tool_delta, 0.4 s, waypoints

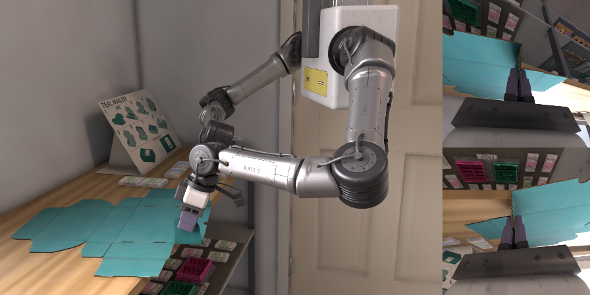R -74 429 1144, -34 94 2, -7 -1 -100, 2. L -91 429 918, -34 94 3, -7 1 -100, 2. Base. Camera 483, -1 26 97, 100 2 0

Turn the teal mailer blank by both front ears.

R500501500501500500512 L499502500499501500512
